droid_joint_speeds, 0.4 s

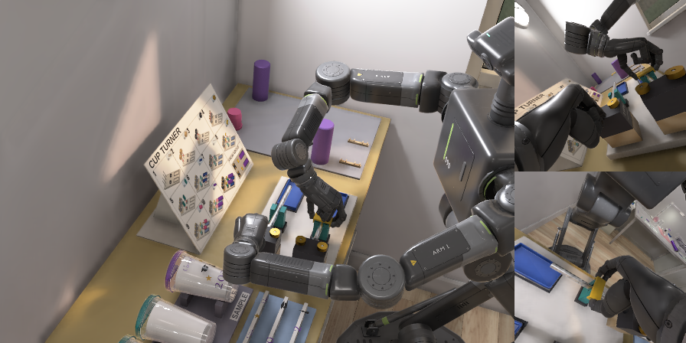R joints 85 23 -96 88 121 -86 -95, 363 -48 903, -2 -3 -100, -92 39 0, 43, tips 15 18 124, 24 75 125, 5 76 125, -10 43 56, -22 42 51. L joints 68 18 -64 42 133 -83 -91, 536 36 917, -16 -53 -84, 18 82 -55, 0, tips 21 -44 80, 17 -51 125, 6 -43 75, -10 -40 67, -22 -39 60. Torso joints 301. Base. Camera 669 1136 2029, -8 -77 -63, -100 6 6

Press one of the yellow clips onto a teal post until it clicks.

[-0.04, -0.01, -0.01, -0.02, -0.03, 0.01, -0.02, 0.71, 0.000, 0.000, 0.000, 0.000, 0.000, 0.000, 0.000, 0.000, 0.000, 0.000, 0.000, 0.000, 0.000, 0.000, 0.000, 0.00, 0.00, 0.00, 0.00, 0.00, 0.00, 0.00, 1.00, 0.000, 0.000, 0.000, 0.000, 0.000, 0.000, 0.000, 0.000, 0.000, 0.000, 0.000, 0.000, 0.000, 0.000, 0.000, 0.000, 0.000, 0.000, 0.000]
